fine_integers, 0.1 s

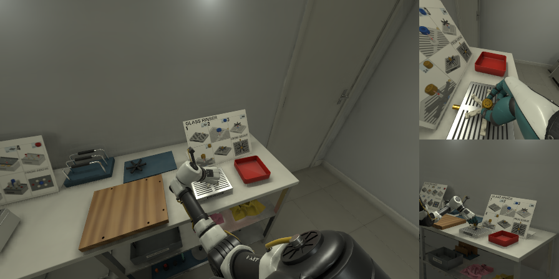R 503 -370 79, 44 -21 -87, -43 -90 0, 10, tips 16 30 125, 15 66 125, 7 44 70, -9 40 62, -21 39 56. Base. Head -36 36. Camera 64 -53 705, 66 -47 -59, -58 -81 0
50332,-36995,7871,28665,-6541,7470,968,1567,3037,12452,1480,6648,12491,653,4361,6998,-945,4016,6196,-2108,3921,5607,0,0,0,-6220,6268

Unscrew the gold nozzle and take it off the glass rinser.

50297,-37190,7939,30913,1321,6279,0,1668,5156,11748,1743,4766,11874,653,4361,6698,-945,4016,5896,-2018,4003,5412,-11,3,-5,-6201,6265
